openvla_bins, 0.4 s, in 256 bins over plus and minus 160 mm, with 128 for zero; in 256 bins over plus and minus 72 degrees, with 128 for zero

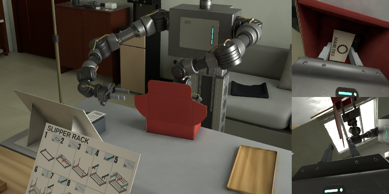R -103 -11 1894, 94 14 -31, 34 -50 80, 45. L 174 128 1950, -1 92 39, -34 36 -87, 54. Base. Camera 1684, 1 -92 -39

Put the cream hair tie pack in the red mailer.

128 128 128 128 128 128 105 128 135 131 128 128 128 157 128 128 128
